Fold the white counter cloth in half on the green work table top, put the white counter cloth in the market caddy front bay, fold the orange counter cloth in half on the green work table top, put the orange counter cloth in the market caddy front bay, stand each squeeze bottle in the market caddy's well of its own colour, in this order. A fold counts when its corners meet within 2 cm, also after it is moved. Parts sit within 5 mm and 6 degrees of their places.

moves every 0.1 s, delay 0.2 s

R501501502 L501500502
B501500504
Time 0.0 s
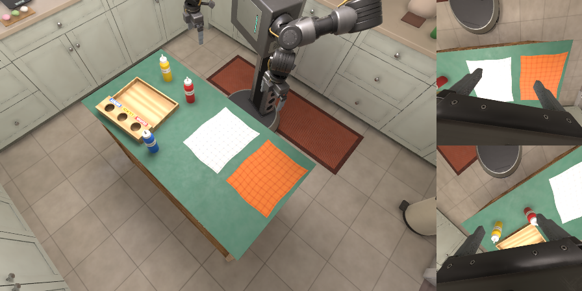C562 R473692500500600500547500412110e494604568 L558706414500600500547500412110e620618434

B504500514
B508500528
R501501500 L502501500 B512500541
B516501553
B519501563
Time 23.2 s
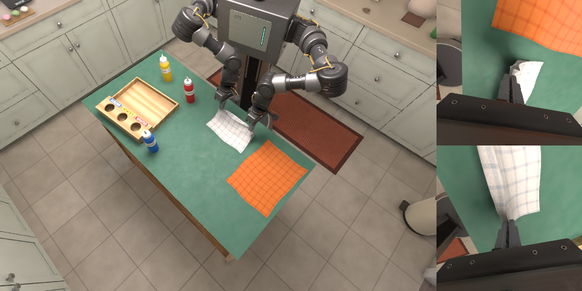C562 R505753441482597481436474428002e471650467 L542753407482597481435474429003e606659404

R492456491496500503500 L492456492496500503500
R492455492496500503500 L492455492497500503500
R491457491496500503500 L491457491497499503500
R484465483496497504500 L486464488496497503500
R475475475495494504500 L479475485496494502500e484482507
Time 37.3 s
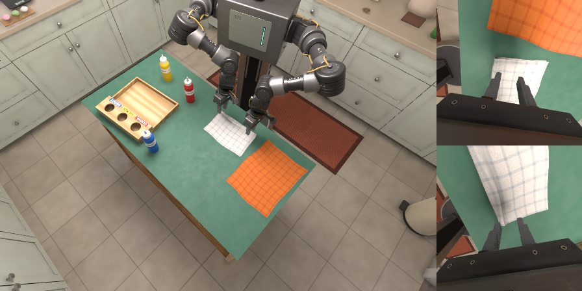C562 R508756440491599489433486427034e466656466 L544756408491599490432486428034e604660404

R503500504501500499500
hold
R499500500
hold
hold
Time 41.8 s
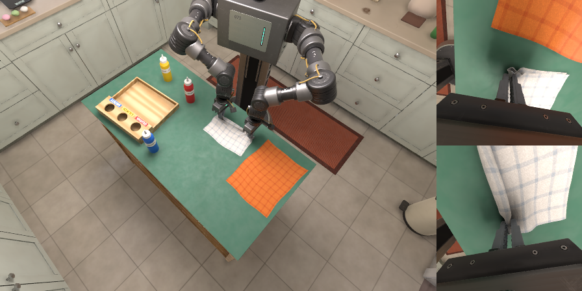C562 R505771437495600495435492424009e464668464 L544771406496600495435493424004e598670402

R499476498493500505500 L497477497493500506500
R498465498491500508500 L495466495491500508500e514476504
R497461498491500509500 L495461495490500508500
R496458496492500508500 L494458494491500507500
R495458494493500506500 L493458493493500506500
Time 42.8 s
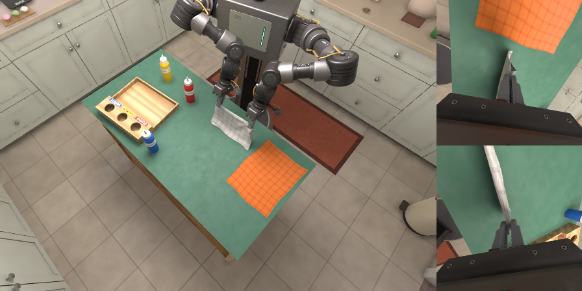C562 R501735432477594474439466429009e469640472 L538735400478594474439466429002e609648408

R477471478494495503500e490482514 L480471486496495502500
R470481472493492503500 L474481484496492502500
R464486467493491503500 L470486482495491502500
R463489467492490504500 L470489482495490502500
R463489467492490504500 L471489483495490502500
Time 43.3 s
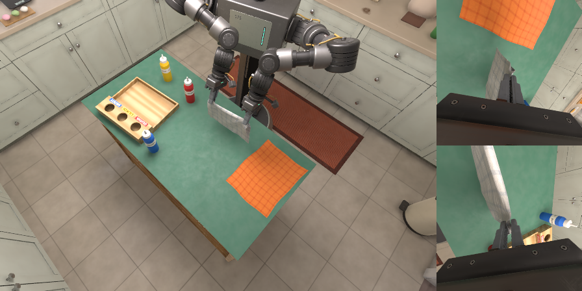C562 R487721418476589461450454427009e462632479 L526721392478591464449458425002e601640411

R465489468492490503500 L472489484495490502500
R467489469492490503500 L473489484495490502500
R472491475494492503500 L478491487496492502500e473496508
R480493482495494502500 L484494490497494501500e481496507
R490496491 L492496495
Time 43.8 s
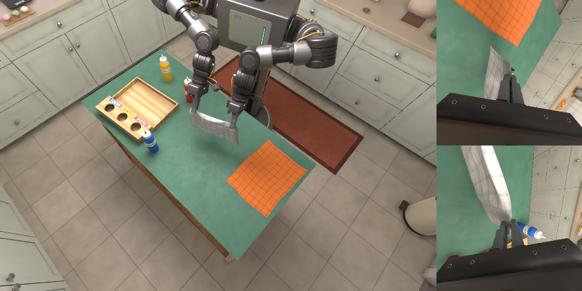C562 R471716403478582447464443426009e450635483 L514716384482587455463451421002e584638415

R498498497
L501500500500500501500
L501500500
hold
hold
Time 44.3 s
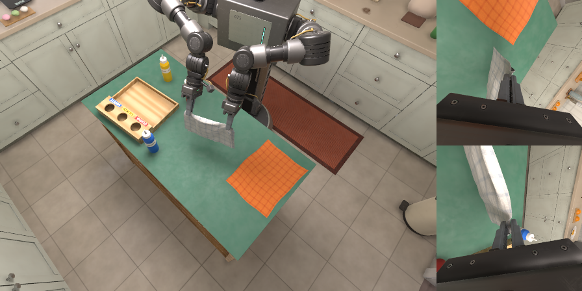C562 R469715401479581445467441427009e448635483 L512715383482587453465450421002e582638415

hold
hold
hold
hold
hold
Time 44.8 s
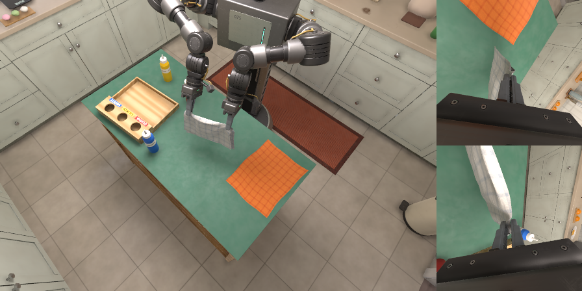C562 R469715401479581445466441427009e448635483 L512715383482587453465450421002e582638415

hold
hold
hold
hold
hold
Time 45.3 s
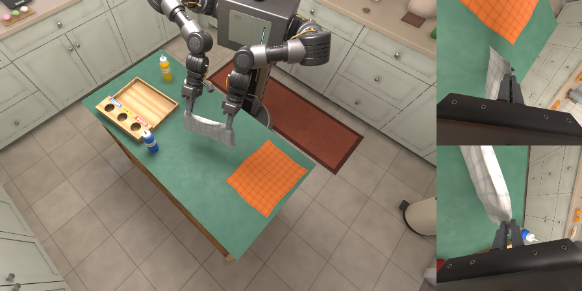C562 R469715401479581445466441427009e448635483 L511715383482587453465450421002e582638415

hold
hold
hold
hold
hold
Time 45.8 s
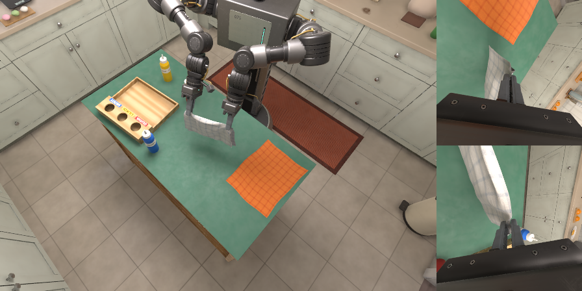C562 R469715401479581445466441427009e448635483 L512715383482587453465450421002e582638415

hold
hold
hold
hold
hold
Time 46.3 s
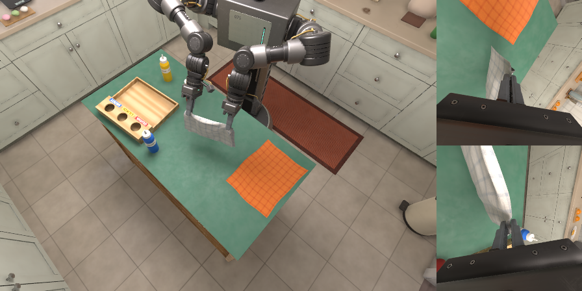C562 R469715401479581445466441427009e448635483 L512715383482587453465450421002e582638415

hold
hold
hold
hold
hold
hold
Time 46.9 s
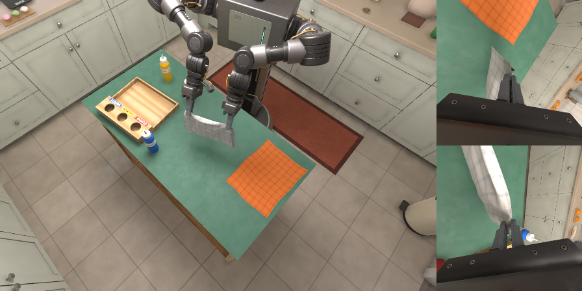C562 R469715401479581445466441427009e448635483 L512715383482587453465450421002e582638415

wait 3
B500500498
B500500491
B500500478
R499500501 B500500463
R497500502 L497500502 B500500450
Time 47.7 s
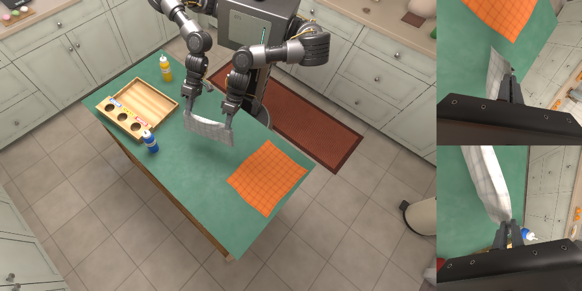C562 R465715403477581446464441427009e446635486 L508715384481587454463450422002e578638415

B500500439
L498499501 B500500431
R499500501 L499499501 B500500427
R500499501 B500500425
B500500424
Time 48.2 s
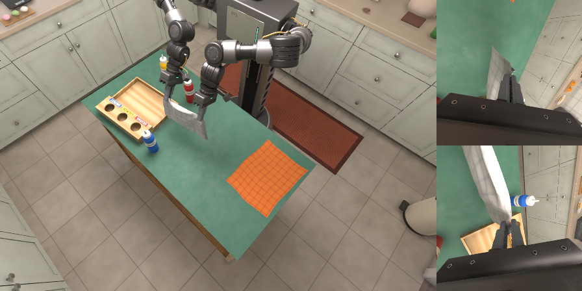C562 R433715430465581453447441439009e437635512 L469715401470587460444450433002e549638412

B500500428
B500500435
R501500500 B500500443
B500500454
B500500468
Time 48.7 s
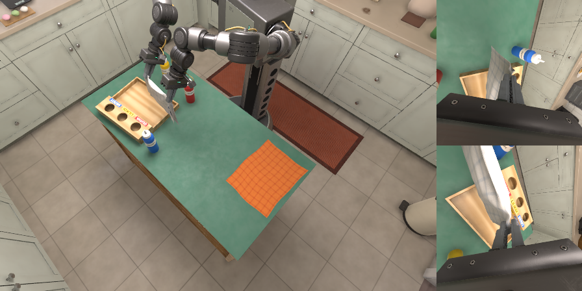C562 R411715461455581462435441452009e433635543 L440715424462587468431450448002e517638418

R502500498 L502500498 B500500482
hold
R502499497 L502500497
R501499498
hold
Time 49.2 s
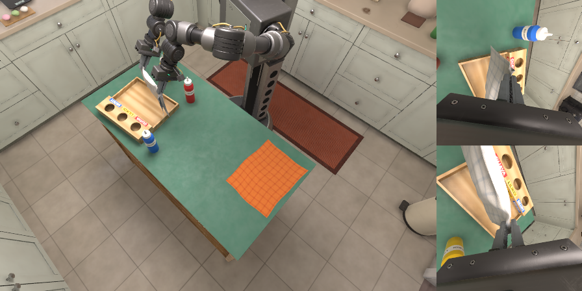C562 R407715469453581465432441456009e434635550 L433715430460587470428450452002e510638420

hold
hold
hold
hold
R489501497499498502500 L493501500499498501500
